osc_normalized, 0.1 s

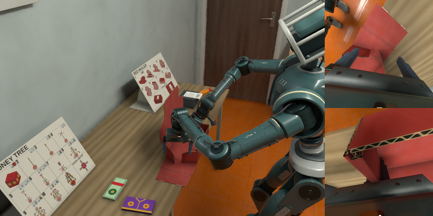R 553 -120 805, 41 2 -91, -4 100 0, 9. L 526 187 888, 8 -1 -100, 91 41 7, 110. Base. Camera 129 1234 1763, 35 -79 -49, -92 -39 -3

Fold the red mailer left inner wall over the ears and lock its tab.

[0.000, 0.000, 0.000, 0.000, 0.000, 0.000, 1.00, 0.000, 0.000, -0.112, 0.011, 0.036, -0.162, -0.99, 0.000, 0.000, 0.000]
